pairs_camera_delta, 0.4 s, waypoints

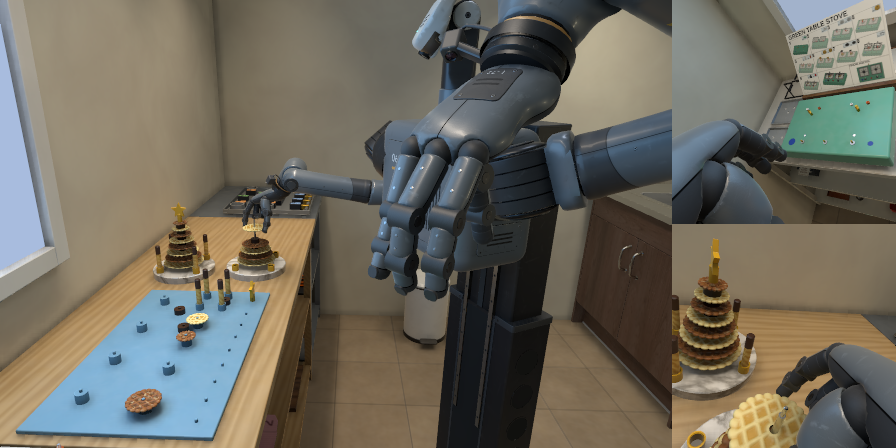R -257 5 1452, -21 98 5, -75 -20 63, 45, tips 16 4 123, 27 88 125, 6 44 66, -13 42 58. L 83 17 346, -1 95 30, 73 -20 66, 96, tips 17 13 122, 29 -106 123, 6 -107 125, -18 -107 121. Base. Camera 596, 1 -95 -30

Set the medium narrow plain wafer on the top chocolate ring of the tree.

R: position x=+0 y=+32 z=+11 rotation rx=+0.1 ry=+0.1 rz=+0.0 grip=-14 thumb thumb_x=+1 thumb_y=+6 thumb_z=+0 index index_x=+0 index_y=-6 index_z=+0 middle middle_x=+0 middle_y=+0 middle_z=+0 ring ring_x=+0 ring_y=+0 ring_z=+0 | L: position x=+0 y=+0 z=+0 | base forward=+0 left=+0 turn_left=+0.0
